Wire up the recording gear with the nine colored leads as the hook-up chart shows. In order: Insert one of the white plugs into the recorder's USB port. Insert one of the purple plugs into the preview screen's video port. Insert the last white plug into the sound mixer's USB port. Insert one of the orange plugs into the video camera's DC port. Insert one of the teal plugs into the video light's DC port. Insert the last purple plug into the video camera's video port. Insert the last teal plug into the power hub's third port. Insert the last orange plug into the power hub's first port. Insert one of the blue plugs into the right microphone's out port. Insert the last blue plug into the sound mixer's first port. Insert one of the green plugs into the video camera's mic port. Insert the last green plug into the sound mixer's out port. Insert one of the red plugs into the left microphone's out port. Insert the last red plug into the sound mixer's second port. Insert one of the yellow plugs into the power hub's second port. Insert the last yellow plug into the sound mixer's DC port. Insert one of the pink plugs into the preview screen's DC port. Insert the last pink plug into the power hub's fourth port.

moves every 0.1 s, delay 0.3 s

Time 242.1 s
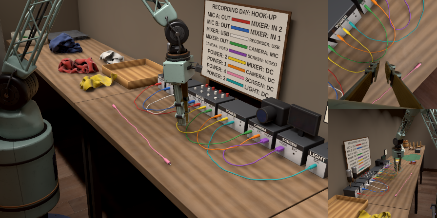C523 R527646567510599497460501408023e441473570

R485502456498520501500
R487503457498520501500
R486502459498519501500
R489501465498516501500
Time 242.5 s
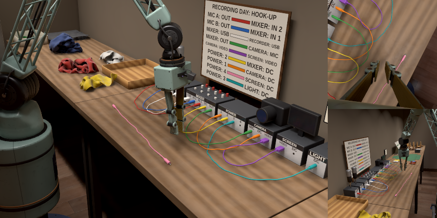C523 R521647549509599495435502424023e438472562

R491501470498513501500
R493501478498509500500
R496501486498505500500
R498500494
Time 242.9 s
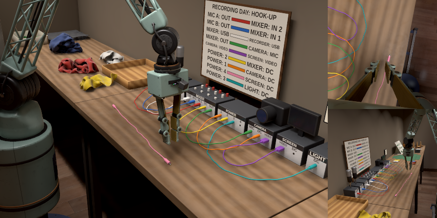C523 R515648532506600493418501443023e437472554

R500500498499501501500
hold
hold
R500507501
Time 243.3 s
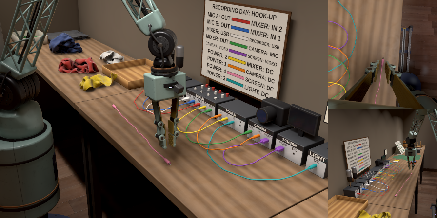C523 R513648525506599492413501451023e436472551

R499514502499500500500
R498522502
R497525503
R499526502
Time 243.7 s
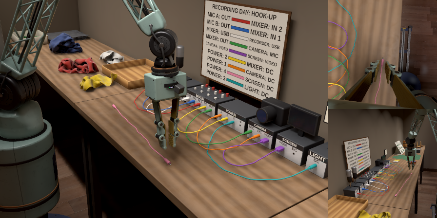C523 R513648526505599491413500451023e437472551

R499524501
R499516500
R499510500
R500504500
